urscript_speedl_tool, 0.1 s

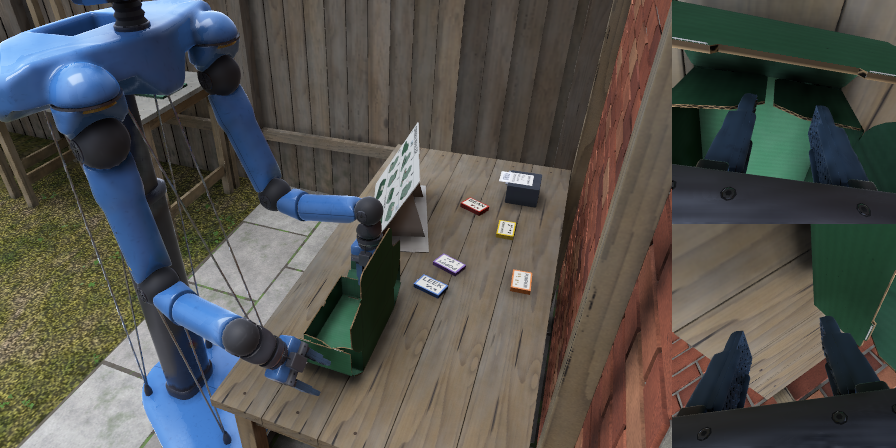R -79 954 780, 65 75 15, 36 -47 81, 58. L 59 978 1125, 2 100 -10, 92 -6 -40, 45. Base. Camera 1057, -2 57 82, 100 4 0

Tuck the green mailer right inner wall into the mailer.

speedl(in_tool([0.003, 0.011, 0.013, 0.00, 0.00, 0.00]), a=5) # right
rq_move(98) # right
speedl(in_tool([0.000, 0.000, 0.000, 0.00, 0.00, 0.00]), a=5) # left
rq_move(133) # left
set_base([0.000, 0.000, 0.00])
